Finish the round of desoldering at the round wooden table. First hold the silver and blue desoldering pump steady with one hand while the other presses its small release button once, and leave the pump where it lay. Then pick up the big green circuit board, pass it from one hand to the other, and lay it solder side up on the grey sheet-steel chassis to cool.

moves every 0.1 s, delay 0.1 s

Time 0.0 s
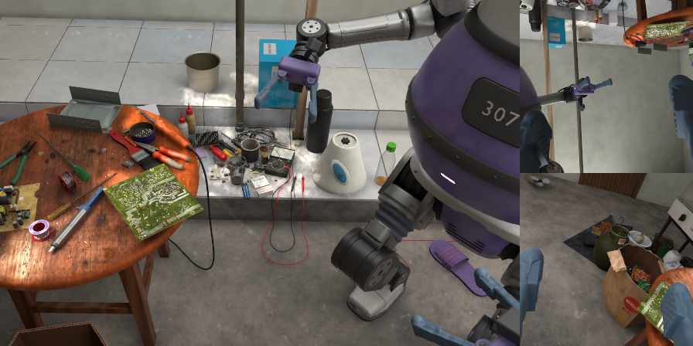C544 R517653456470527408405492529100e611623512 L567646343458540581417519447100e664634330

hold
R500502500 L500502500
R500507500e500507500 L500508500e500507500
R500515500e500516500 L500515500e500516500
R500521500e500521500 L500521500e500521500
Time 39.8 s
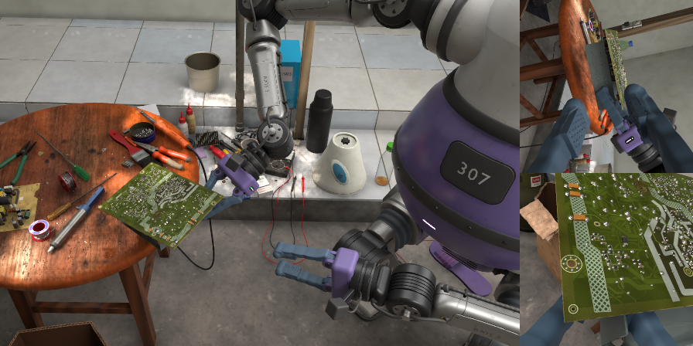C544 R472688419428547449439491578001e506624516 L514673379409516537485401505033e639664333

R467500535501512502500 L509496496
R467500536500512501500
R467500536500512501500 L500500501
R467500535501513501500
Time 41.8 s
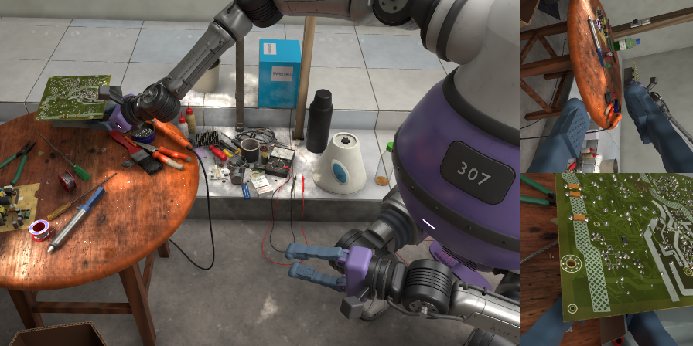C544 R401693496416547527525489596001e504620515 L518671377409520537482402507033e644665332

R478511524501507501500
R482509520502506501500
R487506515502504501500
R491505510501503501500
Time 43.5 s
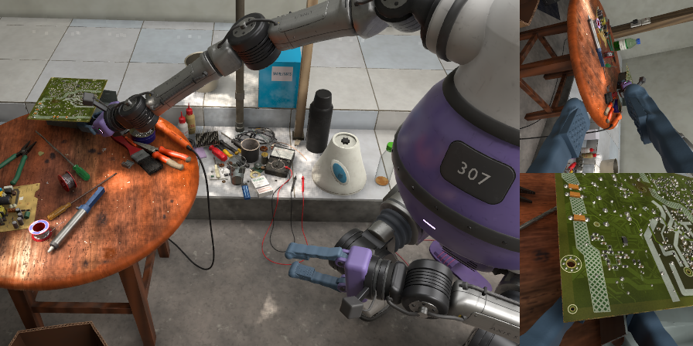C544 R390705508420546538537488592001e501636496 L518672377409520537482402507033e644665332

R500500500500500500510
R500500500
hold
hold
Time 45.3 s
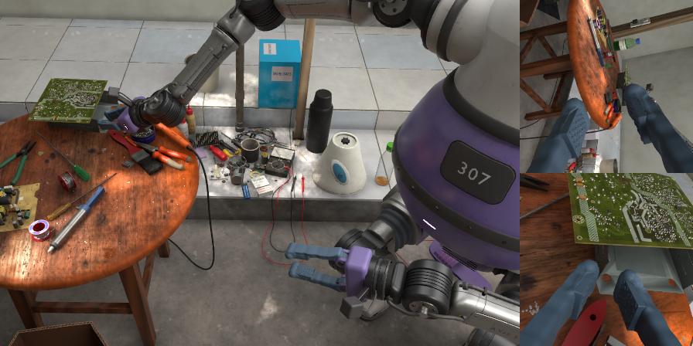C544 R408695502420546538536488592016e505620516 L518671377409520537482402507033e644665332

R519476491
R513483494
R506491497
hold
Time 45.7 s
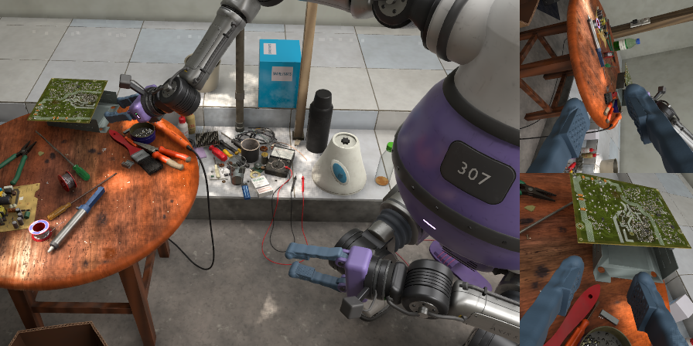C544 R416685499420546537536488592040e506610521 L518671377409520537482402507033e644665332

hold
R500500500
hold
hold
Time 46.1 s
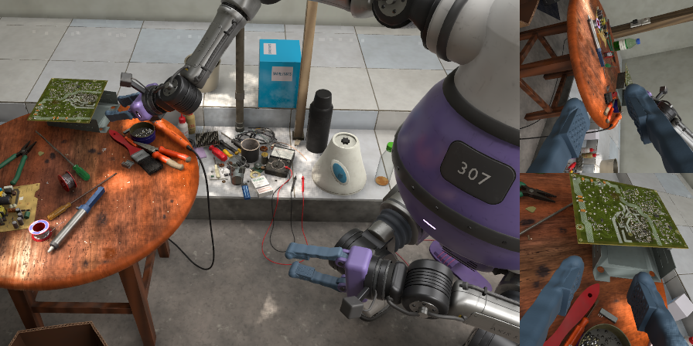C544 R417684498420546538536488592040e507609522 L518671377409520537482402507033e644665332

hold
hold
hold
hold
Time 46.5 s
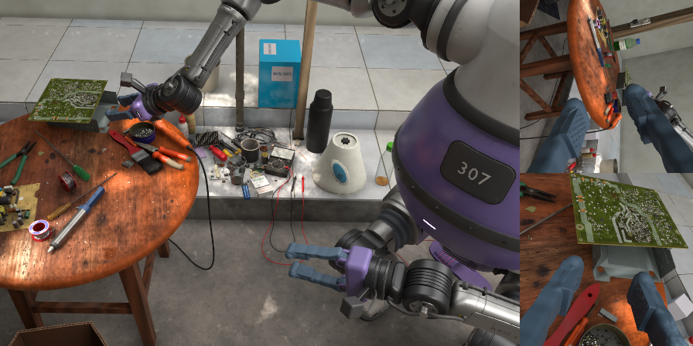C544 R417684498420546538536488592040e507609522 L518671377409520537482402507033e644665332

done
